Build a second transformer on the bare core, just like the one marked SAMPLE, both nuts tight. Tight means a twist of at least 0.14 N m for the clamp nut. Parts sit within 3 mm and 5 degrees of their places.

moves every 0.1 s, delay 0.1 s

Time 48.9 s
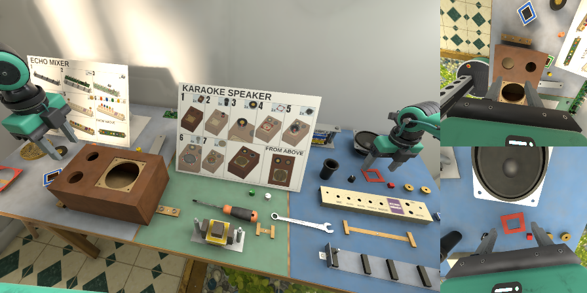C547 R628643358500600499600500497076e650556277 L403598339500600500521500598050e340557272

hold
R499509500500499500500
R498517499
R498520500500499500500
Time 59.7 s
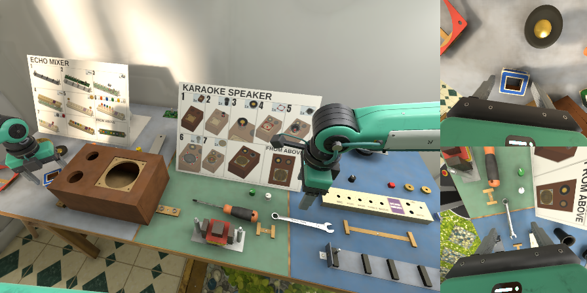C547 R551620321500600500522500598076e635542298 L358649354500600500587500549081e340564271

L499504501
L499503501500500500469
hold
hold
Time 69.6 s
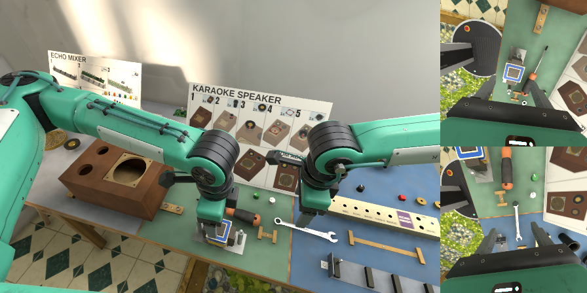C547 R548622311501600500522500598076e633543297 L498622306500600500521500598077e408562340

B506462572
B507461576
B507461575
B505461571
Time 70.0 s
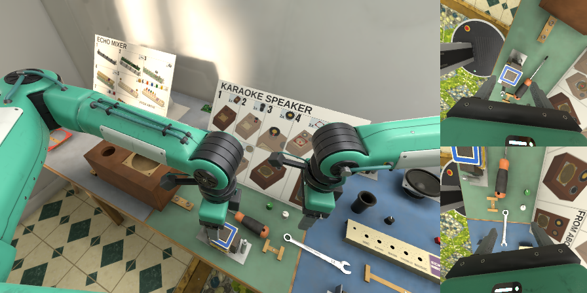C547 R550621308501600499522500598076e639542289 L500622302501600499521501598077e415561336

R503498495 B504463565
B503467557
B503474545
B502483531
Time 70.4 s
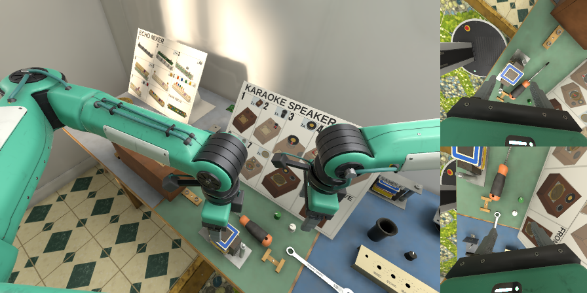C547 R551621307500600500522500598076e638542290 L501621302500600500521500598077e415560337

L498499499500500500500 B501491517
hold
hold
hold
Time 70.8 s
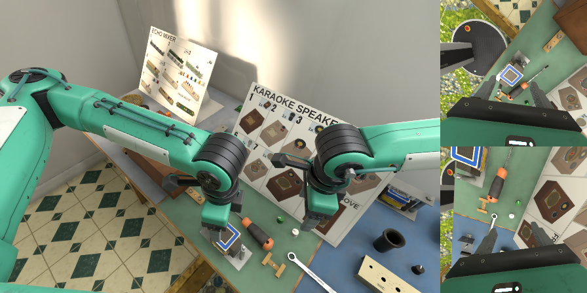C547 R551621307501600500522500598076e639542292 L501621302500600500521500598077e415560335

hold
R499490499 L499491499
R499479499 L499481499
R499465499 L499468501
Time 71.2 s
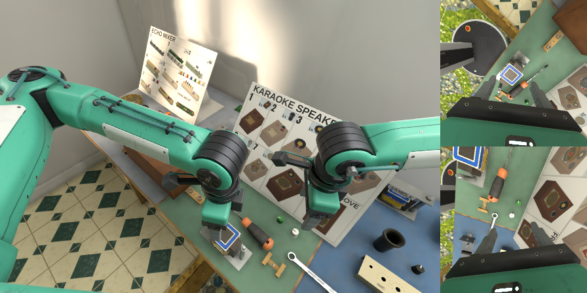C547 R551619307501600500522500598076e639541292 L501619302500600500521500598077e415560335

R499455499 L499460506
R499448500e500474489 L498458518
R499446500e500473488 L498464531
R501445501e502476486 L497476542
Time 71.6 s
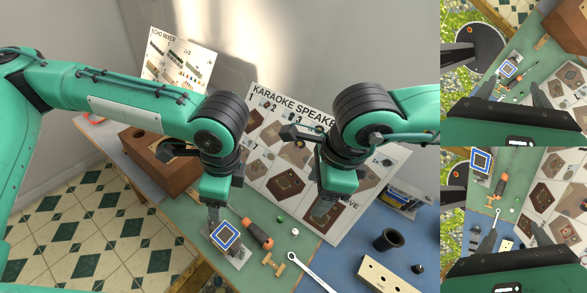C547 R551602307500600500522500598076e640533288 L501605306500600500521500598077e413551335

R505446503500501500497e502480485 L497488548
R515451509e508487481 L497495551
R526459515500502500500 L497498552
R537474521499503500500 L497500552
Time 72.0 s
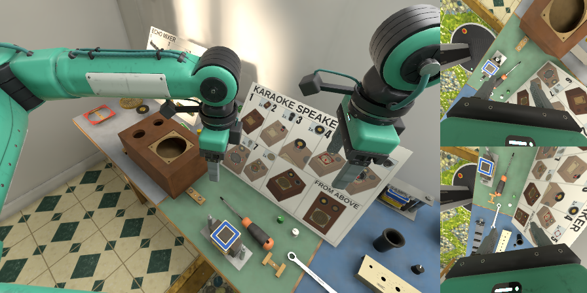C547 R554580309500600500522499597073e643524280 L500598325500600499521501598077e408549333

R544487525499504500496 L497500551
R547496528500504499500 L497500550e503501501
R547499528501503499500 L498500545e506500502
R547500527501503499500 L498499533e506501502
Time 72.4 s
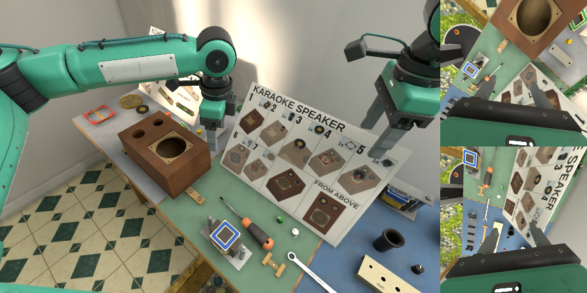C547 R573573321500600500528500596069e650529271 L498598350500600499521501598077e407550333

R547501527500504499495 L498499521e503500501
R545504529500504499500 L499500510
R541509532500504499497 L499500503
R534518536501504499500e498505507
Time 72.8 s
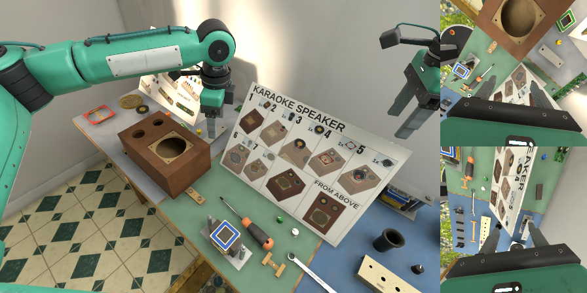C547 R593574334500600499532501595061e654535265 L498598358500600499521501598077e409550333

R525527538501504499500
R512534536501503499500
R501540534501503499497
R492544532
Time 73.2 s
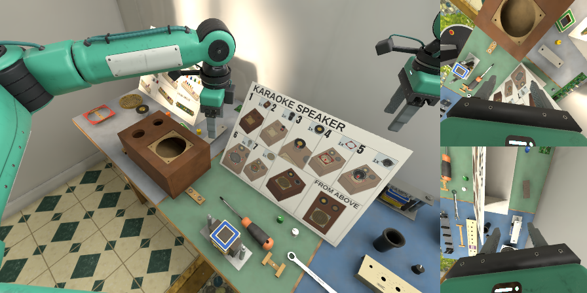C547 R602586349500600499537501593058e652537269 L498598358500600500521501598077e409549333

R487545530501502499500
R485546529501502499500e484510531
R484546528501502499497e482509531
R485546526501502500500
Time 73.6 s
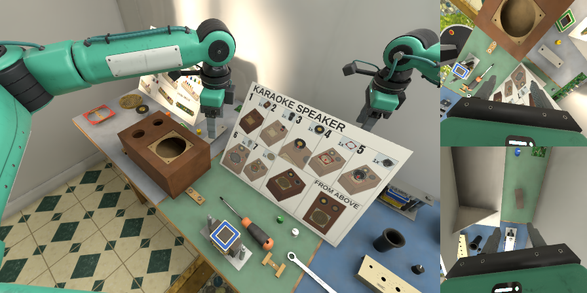C547 R597605362500600499541500591055e647542281 L498598358500600500521500598077e409550333

R486546524
R489546519501501500500
R491546514
R494545509501501499500
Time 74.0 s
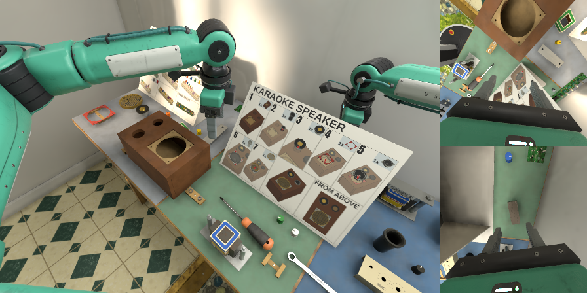C547 R593624371500600499543501590055e640548292 L498598358500600500521501598077e409549333

R495542505
R497533501
R499523499
R499512499
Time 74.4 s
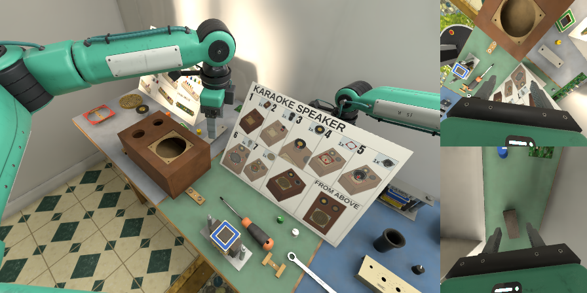C547 R592640374501600500543500590055e637556296 L498598358500600500521501598077e409549333

R499504499
R499500499
L499499499
hold
R499499499
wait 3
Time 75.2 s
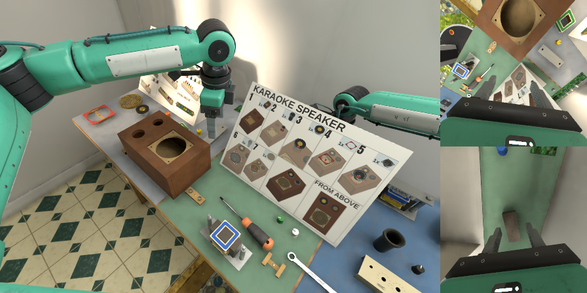C547 R592643374500600500543500590055e637558297 L498598358500600500521501598077e409549333

hold
R499498498e497498503 L499498497
R499497498 L499497496
R499497498
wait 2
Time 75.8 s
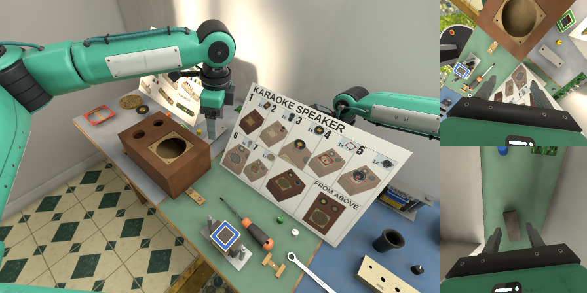C547 R592643373501600500543500590055e637557297 L498598357500600500521500598077e409549333

R497506498500500501500
R496513497
R497517497
R498515498
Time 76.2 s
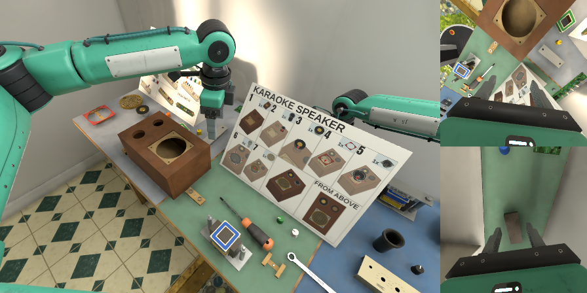C547 R591646373499600500543500590055e637559297 L498598357500600500521500598077e409549333

R499510499
R499503499
hold
R499499499500500500469
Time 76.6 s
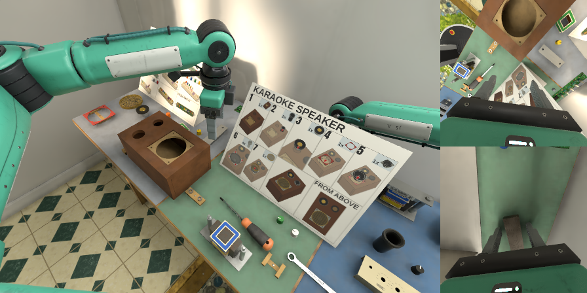C547 R590651373500600500543500590055e636561297 L498598357500600500521501598077e409549333

hold
hold
hold
hold
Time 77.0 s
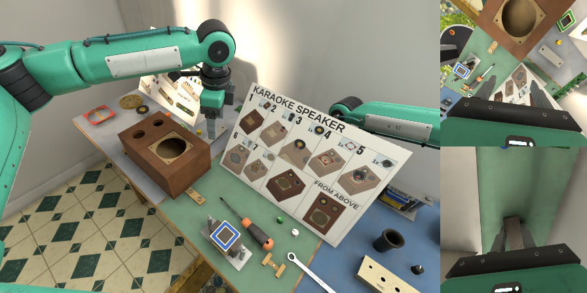C547 R590651373499600500543500590031e636561298 L498598357500600500521501598077e409549333

hold
R499489499
R499478499
R499462499
R498451497500501500500
R498444497
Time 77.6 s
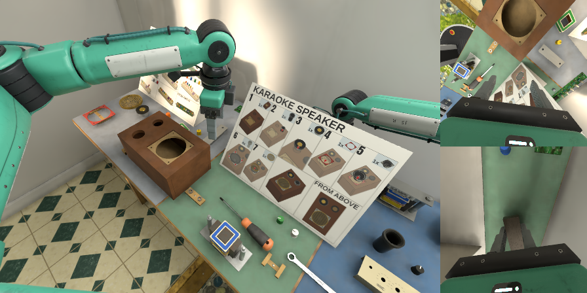C547 R590645372499600500543500590031e637558296 L498598357500600499521501598077e408549333

R498443496500501500500
R498442495500501500500
R498441495
R498442495499502500500
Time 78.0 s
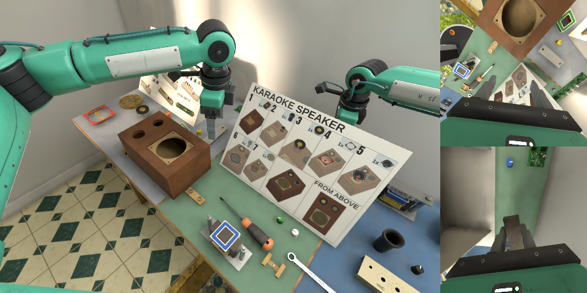C547 R590620371499600500544500590031e640549292 L498598357500600499521501598077e408549333

R497442495
R497442494500502499500e496478497
R495442492e495475496
R490445486500502500500
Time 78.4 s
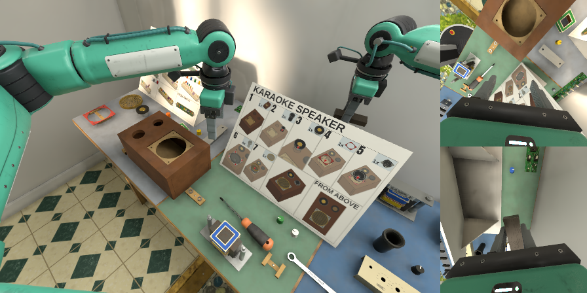C547 R590595369499600500547500588031e640539289 L498598357500600500521501598077e408549333

R484449480500502500500
R477460470500503500500
R470471463500504500500
R466483458500504500500e501489493
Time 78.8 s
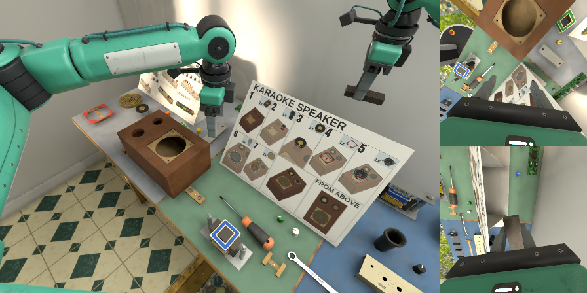C547 R584574361500600500549500587031e640530286 L498597357500600499521501598077e409549333

R464492456499504500500e500490495
R463498456499504500500e499492497
R463501456500503500500e497493500
R461505458500503501500e494494504
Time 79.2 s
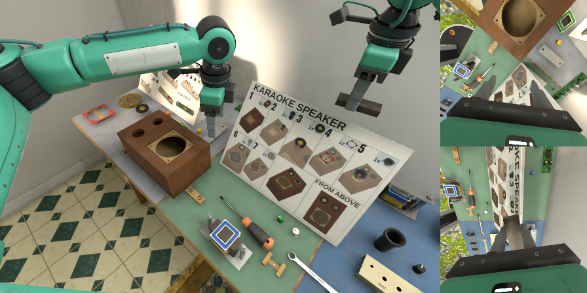C547 R570570343500600500554500584031e641526283 L498597357500600499521501598077e409549333

R459509460499504501500e490493509
R458515465499504500500e485494516
R456520469500503500500e481494521
R455526474500503501500e476497526
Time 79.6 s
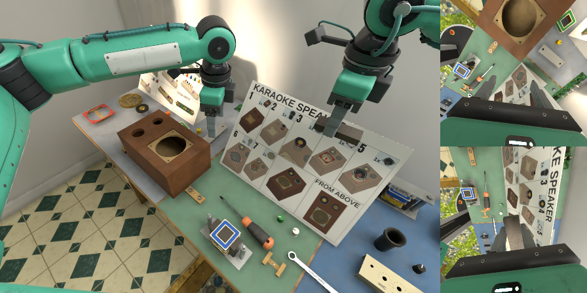C547 R554574327500600500559500581031e637523286 L498597357500600499521501598077e409549333

R456530478500503501500e472499529
R456532480500503500500e468500532
R456532481500502500500e462502534
R456532481500502501500e460503533
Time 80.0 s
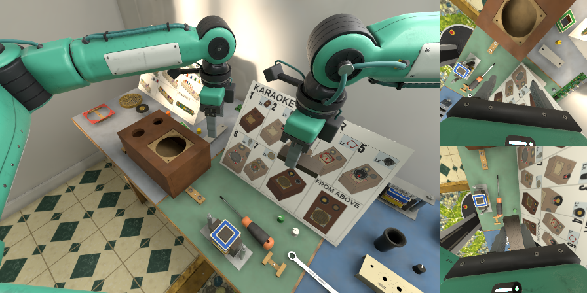C547 R536587317500600500562500578031e626521297 L498597357500600499521501598077e409549333

R456533480500503501500e457506533
R456533480500503501500e453508532
R457533480e451510530
R458533481500502501500e450512527
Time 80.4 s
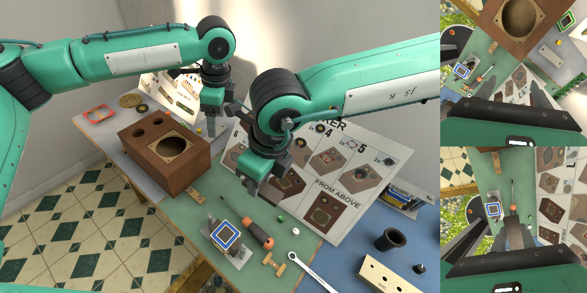C547 R520599310500600500565500576031e608522311 L498597357500600500521501598077e409549333

R461533483500503501500e451516524
R472534487e462518518
R483534491
R493529496
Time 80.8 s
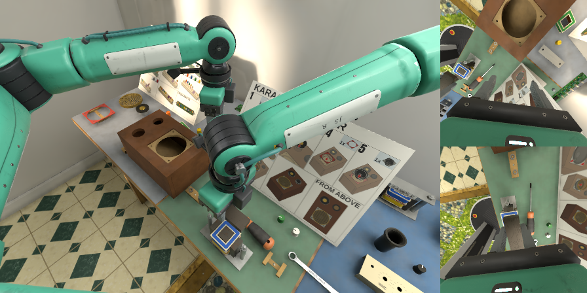C547 R504613303500600500567500574031e589527320 L498597357500600499521501598077e409549333

R498521498
R500511499
R500504498
R500500498
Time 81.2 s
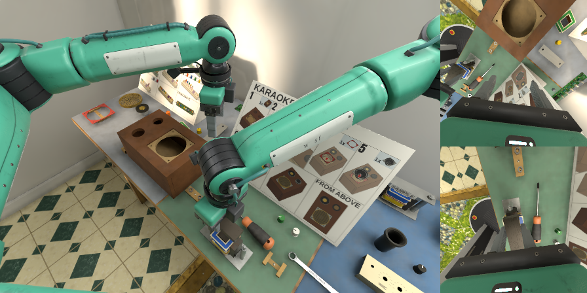C547 R501624301499600500568500574031e585533323 L498596357500600499521501598077e409549333

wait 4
R501499499
hold
R501499499
hold
hold
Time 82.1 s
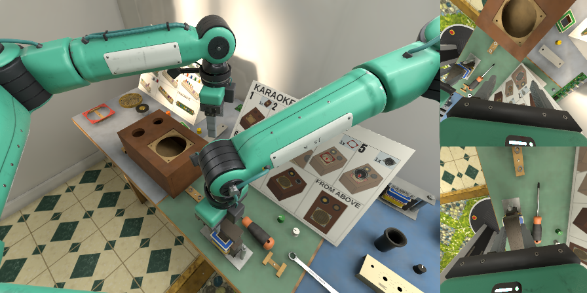C547 R502625301499600500568501574031e585534323 L498596357500600499521501598077e409549333

R502506497500501499500
R503513496
R502517496
R501516497
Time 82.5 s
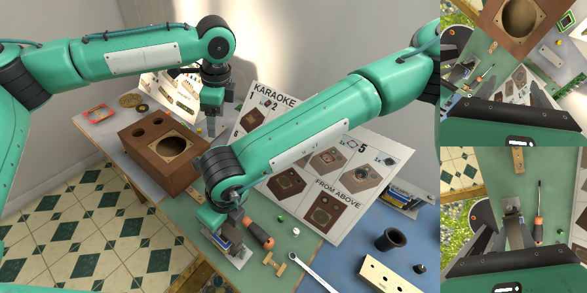C547 R502629301500600500568500573031e584536324 L498596357500600500521500598077e409549333

R501512499
R501508499
R500504499
hold
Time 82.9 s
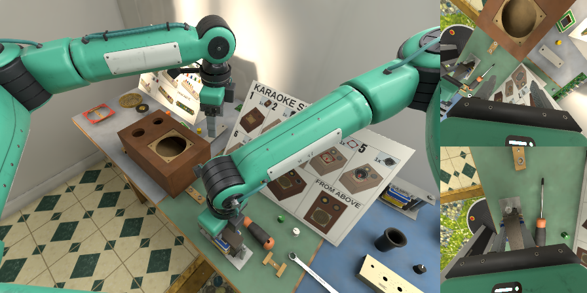C547 R502634300500600500568500573031e583540325 L498596357500600499521501598077e409549333

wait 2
R500499498
R499499498
hold
R499500499
hold
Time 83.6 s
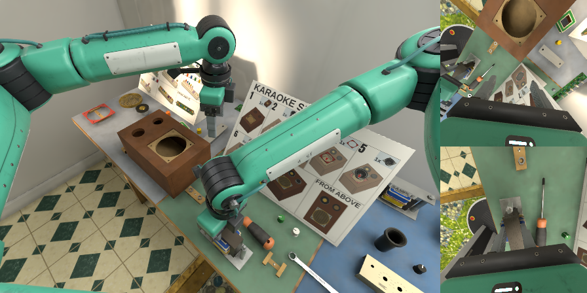C547 R502634300500600500568500573031e583540325 L498596357500600499521501598077e409549333

hold
R500501499500501500518 L499502507501495500497
R500500499 L499506514500489500496
R500491499 L498508520500485500500
R500480500e504484496 L498509523500482500500
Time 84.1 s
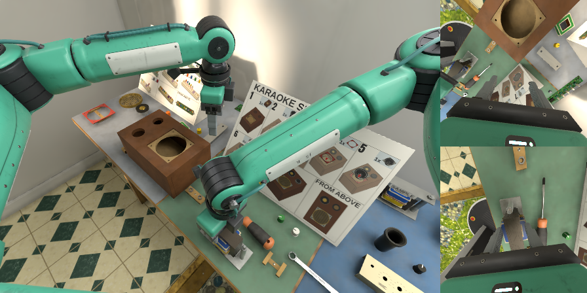C547 R502634300500600500569500573049e583540325 L498598360500600500514500599073e410549333

R501466499 L498509524501481500500
R500454499 L498510524501482500495
R502447500 L499510523500482500500
R504446501 L499510524500482500500
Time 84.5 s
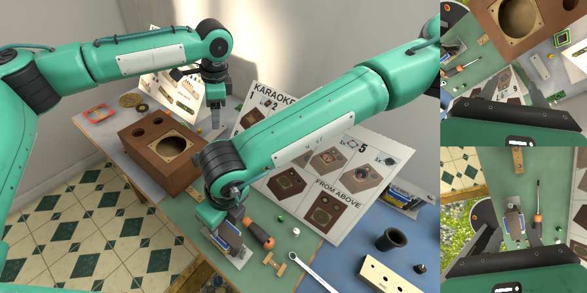C547 R502621300500600500569500573049e585531322 L497602371500600500488500599068e412552334

R514451506 L498509524501482500500e510503503
R525457512 L497509524501482500496e510503503
R538471519 L498509524501482500500e511505503
R545485523 L499511524500482500500e513507503
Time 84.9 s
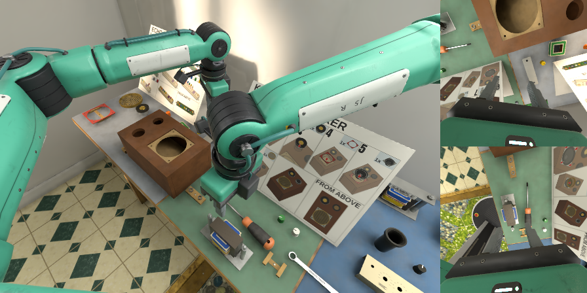C547 R508601303500600500569500573049e597521315 L496607381500600500462500592064e415554335

R549495524 L499513524500481500500
R549497525 L498515524501482500496
R549499525 L497521523501482500500
R549500524500500499500 L497527522500483500500
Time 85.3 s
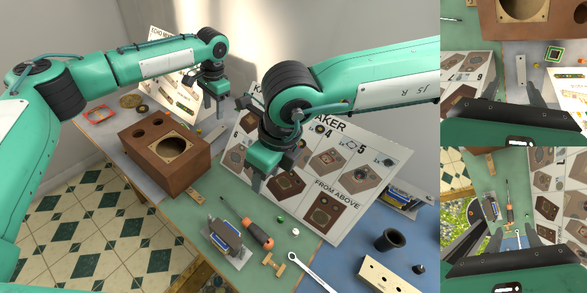C547 R527597314499600500569501573049e618524305 L494613392500600500438500579060e420557336

R546500523 L498534519500486500500
R542499522e527509476 L499538514501489500500e515519501
R532499516500500499500 L499540507501493500500e511520500
R521499510 L499538502e508520499
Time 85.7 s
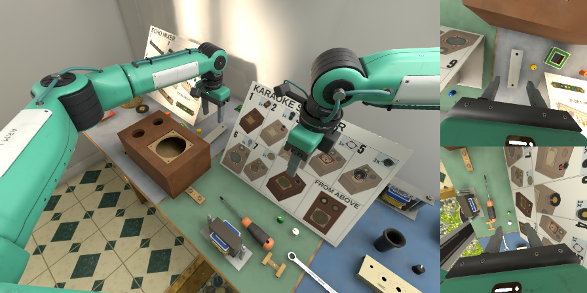C547 R546597324500600499569501573049e633529294 L494627400499600499423500564060e426564337

R509499505 L499530500e507517499
L498521500e504512498
L499510499
L499504498
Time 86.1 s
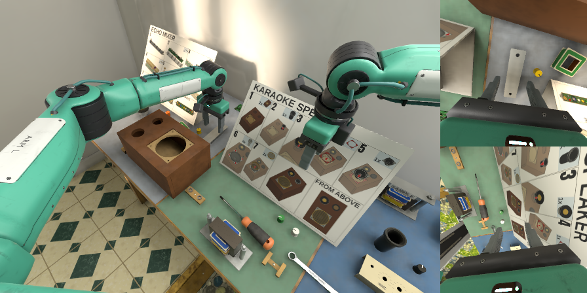C547 R552597328500600499569500573049e637530290 L494640401500600500421500562060e428570336

L500500499
hold
hold
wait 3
R498499499
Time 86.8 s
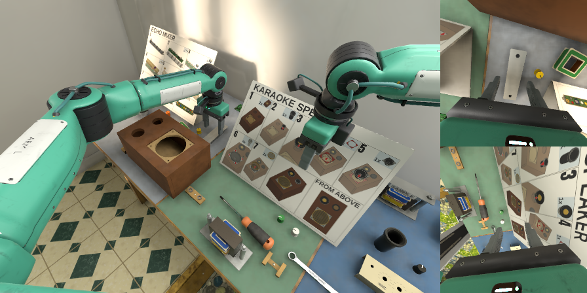C547 R552597328500600500569500573049e637530290 L494641401500600500421500562060e428571337

hold
hold
hold
L500508499500499499500
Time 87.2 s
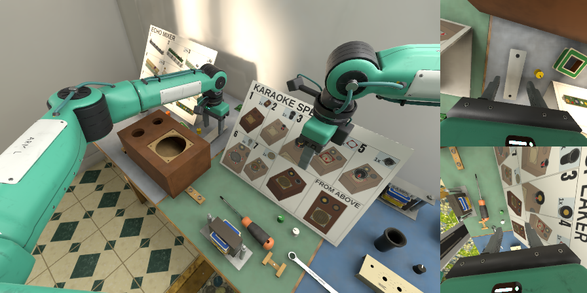C547 R552597328500600500569500573049e637530291 L494641401500600500421500562060e428571336

L500516500
L500520500
L500517500
L500511499
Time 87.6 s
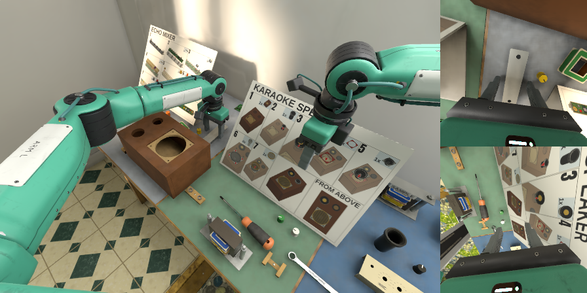C547 R552597328500600500569500573049e637530291 L494648402500600499421501561060e430574336

L499504499
hold
hold
L499499499501500500471
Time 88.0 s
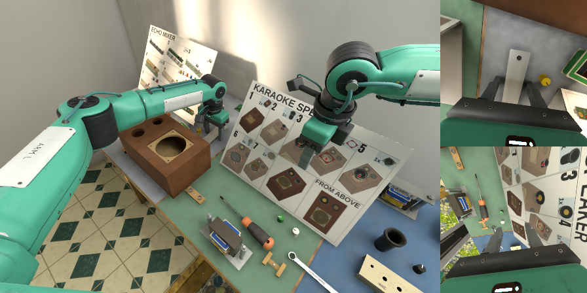C547 R552597328500600500569500573049e636530291 L494650402500600500421500561060e430576336

hold
L499498499500500500500
hold
hold
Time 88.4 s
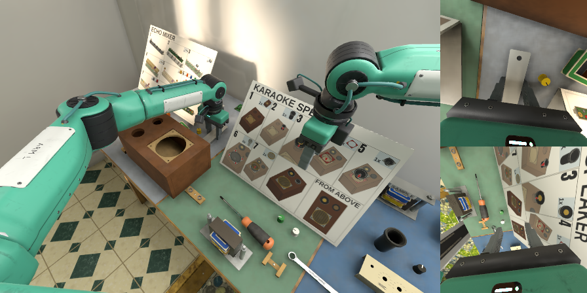C547 R552597328500600500569500573049e636530291 L494650402500600500421500561037e430576336

hold
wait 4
L499488499
L499477499
L500462499e497480502
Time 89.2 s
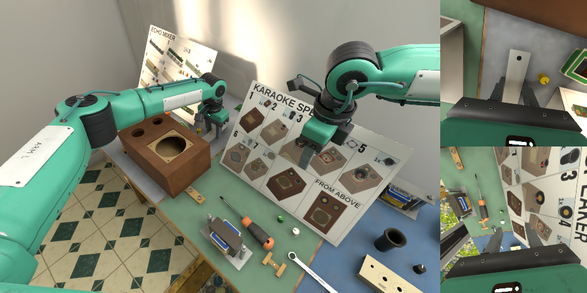C547 R552597328500600500569500573049e636530291 L494647402500600500421500561037e430576336

L500452498e497475503
L499444496500501500500e496472503
L497444492500503500500e492474501
L496449481500508500500e484475499
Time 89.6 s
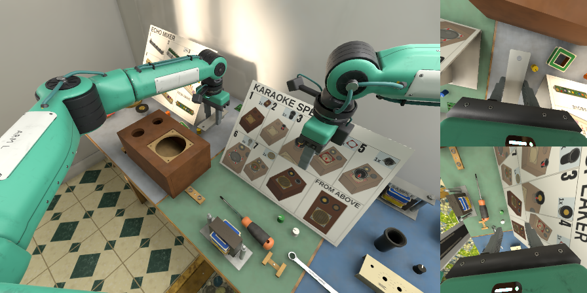C547 R552597328500600500569500573049e636530291 L494628401500600500422500562037e426566337

L493459468499513500500
L491474460499517500500
L491486457500519500500
L491495456500520500500
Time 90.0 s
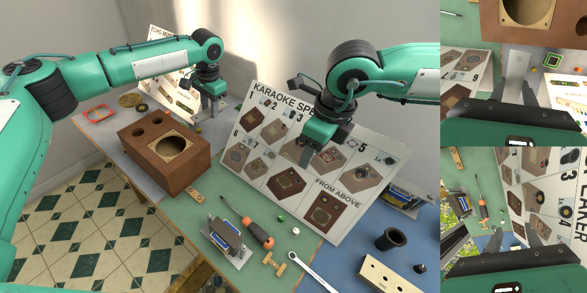C547 R552596328500600500569500573049e637530291 L491612388500600501435500576037e416556335

L491498456499520500500e474500492
L493500455499520500500e477498492
L495500455499520500500
L496501455499520501500
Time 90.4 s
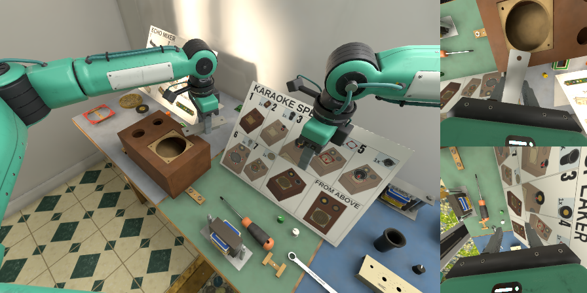C547 R552597328500600500569500573049e637530291 L488612369501600501460500592037e404556332

L498499456500520500500
L500500456500520500500
L501500457500520500500e494498497
L504500457499520500500
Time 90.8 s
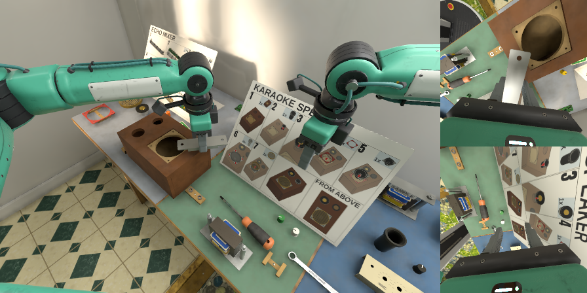C547 R552597328500600500569500573049e637530291 L488612351501600501488499599037e398557329

L506500457499520500500
L508500457500520500500
L510499457500520500500
L512499457500519500500
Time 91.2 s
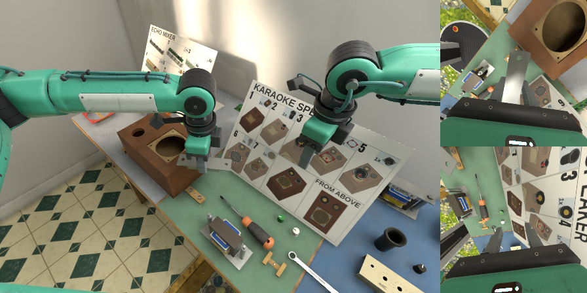C547 R552597328500600500569500573049e637530291 L491612334501600501517499598037e398556329

L514499457500519500500
L516499458500520500500e523497508
L516500458499520501500
L516502458499520501500
